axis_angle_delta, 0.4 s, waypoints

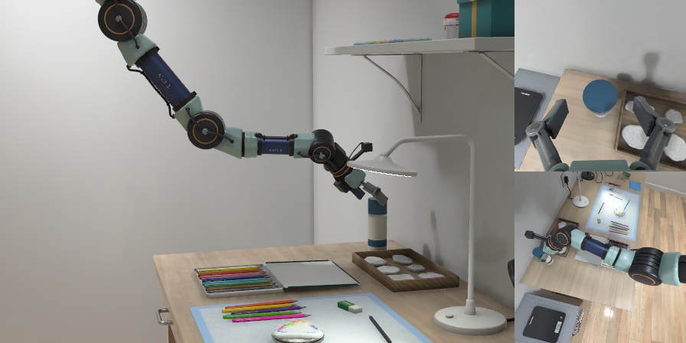R 664 -59 160, 70 20 -68, 28 -96 0, 96. Camera -95 -2127 546, 20 97 -14, 98 -21 -2

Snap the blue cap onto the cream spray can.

position: -4.8 -1.4 6.4
